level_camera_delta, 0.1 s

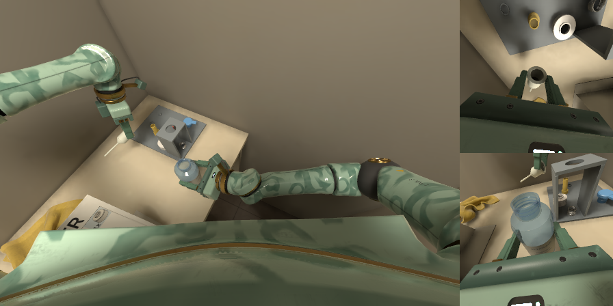R -129 524 206, -87 37 32, 35 0 94, 64. L -334 471 332, -13 97 -22, 60 -10 -80, 38. Base. Camera 587, 0 88 47, 100 0 0

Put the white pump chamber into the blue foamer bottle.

R500501500500500500495 L538473478498516474491 B500500500
